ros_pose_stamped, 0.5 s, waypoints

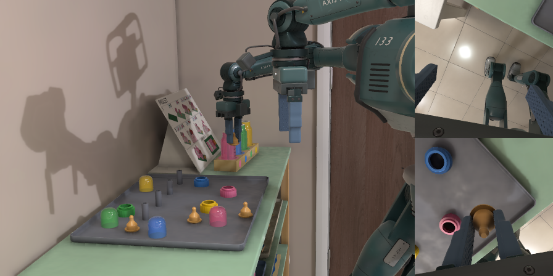R 437 -387 155, 1 0 -100, -72 -70 -1, 25. L 367 273 294, 0 0 -100, 0 -100 0, 110. Base. Camera 522 1250 468, 0 -98 -19, -100 1 -3
right_pose: {position: {x: 0.4367, y: -0.3865, z: 0.1552}, orientation: {x: -0.922, y: 0.388, z: -0.002, w: 0.003}}
right_gripper: {position: 0.0249}
left_pose: {position: {x: 0.3665, y: 0.2733, z: 0.2938}, orientation: {x: 1.000, y: 0.001, z: 0.000, w: 0.000}}
left_gripper: {position: 0.1100}
base: {forward: 0.0000, left: 0.0000, turn_left: 0.000}

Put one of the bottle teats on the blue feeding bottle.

right_pose: {position: {x: 0.4239, y: -0.5808, z: 0.1850}, orientation: {x: -0.890, y: 0.456, z: -0.003, w: 0.001}}
right_gripper: {position: 0.0215}
left_pose: {position: {x: 0.3666, y: 0.2734, z: 0.2937}, orientation: {x: 1.000, y: 0.001, z: 0.000, w: 0.000}}
base: {forward: 0.0002, left: 0.0002, turn_left: 0.000}
